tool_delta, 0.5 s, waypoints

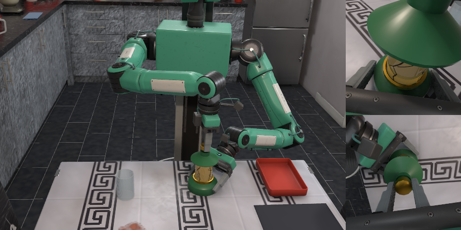R 121 611 1024, -1 100 0, 15 0 -99, 31. L 122 758 1024, -60 49 -63, -72 0 69, 101. Base. Camera 779, 1 44 90, 100 -2 0

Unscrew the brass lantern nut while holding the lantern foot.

R500499500500501471469 L500500500500500500490 B500500500
